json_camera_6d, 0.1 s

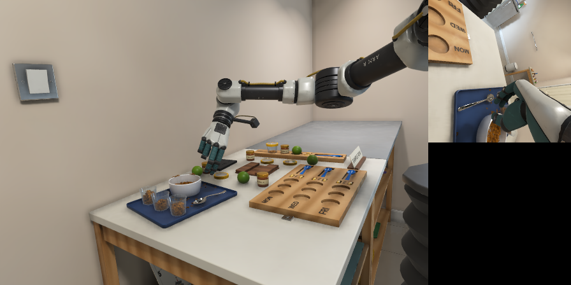R -11 77 806, -35 92 17, -3 17 -99, 18, tips 15 31 124, 23 63 126, 6 63 125, -10 40 66, -21 39 60. Base. Camera 316, -7 -98 -18
{"arm": {"position": [-0.011, 0.077, 0.806], "rotation": [0.935, 0.353, 0.034, -0.028, 0.170, -0.985], "gripper": 0.018, "thumb": [0.015, 0.031, 0.124], "index": [0.023, 0.063, 0.126], "middle": [0.006, 0.063, 0.125], "ring": [-0.010, 0.040, 0.066], "little": [-0.021, 0.039, 0.060]}, "base": [0.000, 0.000, 0.000]}

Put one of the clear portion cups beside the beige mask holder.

{"arm": {"position": [-0.026, 0.078, 0.804], "rotation": [0.931, 0.353, -0.097, -0.160, 0.153, -0.975], "gripper": 0.037, "thumb": [0.015, 0.016, 0.124], "index": [0.023, 0.077, 0.126], "middle": [0.006, 0.077, 0.125], "ring": [-0.010, 0.040, 0.066], "little": [-0.021, 0.039, 0.060]}, "base": [0.000, 0.000, 0.000]}
